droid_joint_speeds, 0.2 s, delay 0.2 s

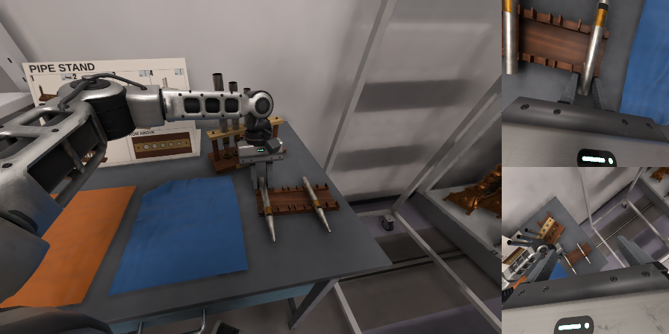R joints 143 25 -86 78 -75 105 -124, 428 -111 1279, 57 0 -82, 0 -100 0, 110. L joints 94 29 -99 82 111 -84 -106, 460 100 843, -23 -16 -96, -40 92 -6, 28. Torso joints 310. Base. Camera 121 26 1193, 73 23 -64, 30 -95 0

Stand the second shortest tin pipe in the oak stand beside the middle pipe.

[0.00, 0.00, 0.00, 0.00, 0.00, 0.00, 0.00, 0.00, 0.00, 0.00, 0.00, 0.00, 0.00, 0.00, 0.00, 0.87, 0.000, 0.000, 0.000, 0.00]
